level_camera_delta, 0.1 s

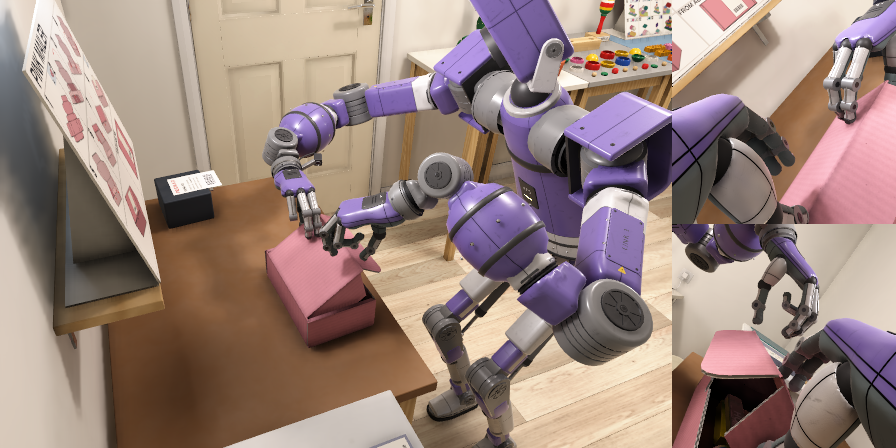R -40 626 829, 18 78 -60, 22 -63 -75, 60, tips 15 10 124, 24 87 126, 6 82 126, -10 41 65. L 36 569 704, -19 98 3, 97 20 -12, 37, tips 15 -20 124, 23 -73 125, 6 -73 125, -10 -41 66. Base. Camera 1538, 1 59 81, 100 -2 0

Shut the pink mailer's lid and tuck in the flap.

R500500500500500500498t500501500i500497500m500499500r500500500 L495500523500482489499t500500500i500500500m500500500r500501500 B500500500
